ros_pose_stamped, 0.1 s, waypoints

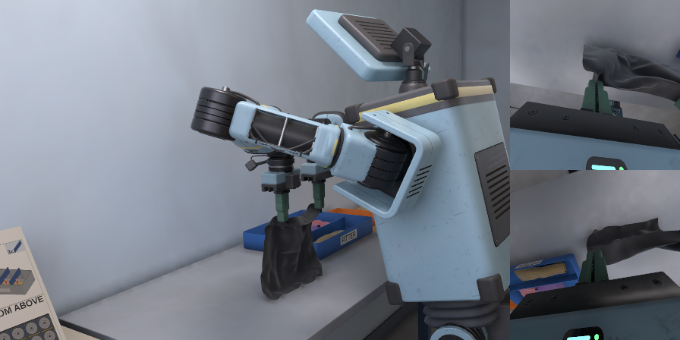R 337 -41 214, 0 0 -100, -1 100 0, 2. L 338 140 216, 0 0 -100, -1 -100 0, 2. Base. Camera -451 1272 534, 60 -78 -14, -79 -60 -5
right_pose: {position: {x: 0.3369, y: -0.0410, z: 0.2141}, orientation: {x: -0.005, y: 1.000, z: -0.002, w: 0.000}}
right_gripper: {position: 0.0023}
left_pose: {position: {x: 0.3384, y: 0.1403, z: 0.2158}, orientation: {x: 1.000, y: -0.006, z: 0.002, w: 0.001}}
left_gripper: {position: 0.0023}
base: {forward: 0.0000, left: 0.0000, turn_left: 0.000}

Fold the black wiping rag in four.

right_pose: {position: {x: 0.3787, y: -0.0405, z: 0.1777}, orientation: {x: -0.004, y: 1.000, z: -0.002, w: -0.005}}
right_gripper: {position: 0.0000}
left_pose: {position: {x: 0.3803, y: 0.1404, z: 0.1791}, orientation: {x: 1.000, y: -0.006, z: -0.001, w: 0.005}}
left_gripper: {position: 0.0000}
